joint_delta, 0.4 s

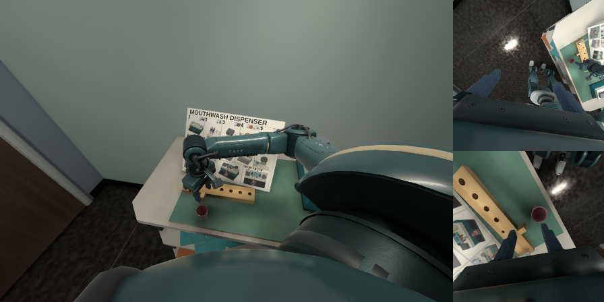R joints 59 42 -74 112 -113 94 42, 398 -155 142, -1 0 -100, -41 91 0, 51. L joints -16 146 43 76 142 -110 26, 392 278 620, 0 0 -100, 0 -100 0, 110. Torso joints 484. Base. Head -35 42. Camera 98 -48 619, 61 -43 -67, -57 -82 0

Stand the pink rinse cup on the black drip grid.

R453463459492432463535500 L500500500501500500500500 B500500500 E500500
